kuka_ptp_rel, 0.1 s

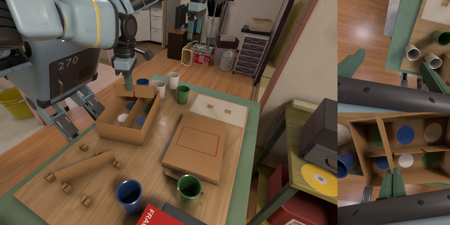R joints 143 20 -104 114 -72 77 67, 401 -36 142, 0 0 -100, 39 -92 0, 1. L joints 155 54 -107 94 111 -100 39, 507 339 266, 0 0 -100, 0 -100 0, 110. Torso joints 361. Base. Camera 763 -464 477, -32 70 -64, 90 44 4

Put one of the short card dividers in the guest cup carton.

R: PTP_REL {A1 -0.49, A2 -0.05, A3 -0.52, A4 -0.01, A5 -0.63, A6 -0.42, A7 0.59}
R: GRIP(0.0)
L: PTP_REL {A1 -0.03, A2 -0.04, A3 -0.01, A4 -0.06, A5 0.00, A6 0.01, A7 -0.02}
